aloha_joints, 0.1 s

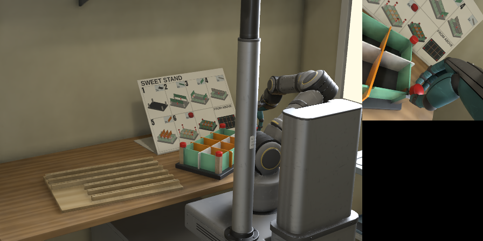R joints -81 -50 -106 96 -42 37 -12, 452 -314 958, 0 1 -100, 99 -13 0, 18, tips 13 24 104, 18 55 105, 3 54 105. Torso joints 530. Base. Camera -1020 942 1597, 81 -50 -30, -53 -85 0
[-1.406, -0.877, -1.850, 1.677, -0.740, 0.651, -0.213, 0.22, 0.013, 0.024, 0.104, 0.018, 0.055, 0.105, 0.003, 0.054, 0.105, 0.530, 0.000, 0.000, 0.000]

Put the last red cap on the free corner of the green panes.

[-1.413, -0.876, -1.859, 1.680, -0.745, 0.644, -0.208, 0.03, 0.013, 0.031, 0.102, 0.018, 0.050, 0.103, 0.003, 0.051, 0.104, 0.530, 0.000, 0.000, 0.000]
